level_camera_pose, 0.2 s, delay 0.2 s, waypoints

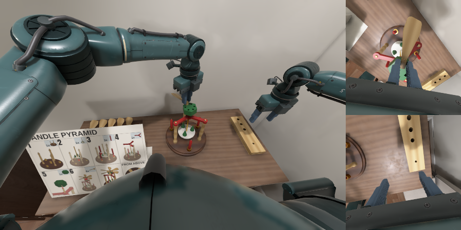R 383 382 322, 1 100 0, 99 -1 11, 70. L 59 330 387, 1 100 4, 78 -4 63, 15. Base. Head -7 48. Camera 605, 0 74 67, 100 0 0
R596596331501600500599499511070 L515583347501600504578496563015 B500500500 E500500

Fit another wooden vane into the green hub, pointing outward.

R596595331 L507578347501600504578496563020 E498499
